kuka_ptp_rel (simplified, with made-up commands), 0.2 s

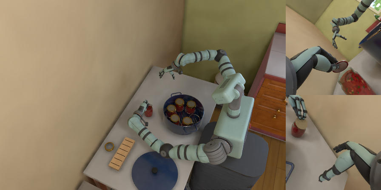R joints 81 80 -57 106 101 -77 56, 558 -264 1043, 0 0 -100, 97 26 0, 81, tips 13 -11 103, 18 89 104, 3 89 105. L joints 63 16 -15 53 135 -82 -52, 605 -24 967, 0 -77 -64, -5 64 -76, 0, tips 13 -33 105, 18 -45 106, 3 -46 105. Torso joints 217. Base. Camera 105 937 2345, 32 -57 -76, -90 -44 -4

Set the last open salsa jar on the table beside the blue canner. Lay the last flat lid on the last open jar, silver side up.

L: PTP_REL {A1 -0.30, A2 0.08, A3 0.19, A4 -0.32, A5 0.25, A6 -0.47, A7 -0.39}
